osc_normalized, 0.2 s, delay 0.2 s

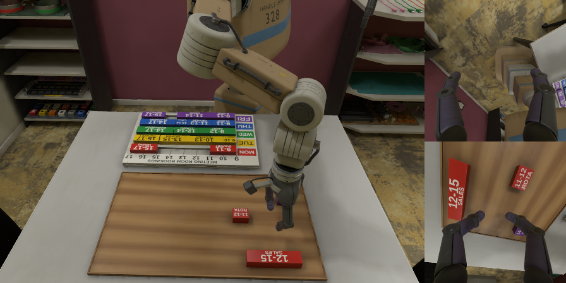R 340 -542 64, -4 5 -100, -69 72 7, 38, tips 0 -27 146, 0 27 146. L 339 240 292, 0 0 -100, 0 -100 0, 126, tips 0 75 146, 0 -74 147. Base. Camera 452 -1023 661, -39 67 -63, 86 51 0

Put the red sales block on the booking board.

[0.069, -0.156, -0.037, -0.022, -0.019, -0.139, 0.40, 0.000, 0.000, 0.000, 0.000, 0.000, 0.000, 0.003, 0.001, -0.001, 0.000, 0.000, 0.000, -1.00, 0.000, 0.000, 0.000, 0.000, 0.000, 0.000, 0.000, 0.000, 0.000]
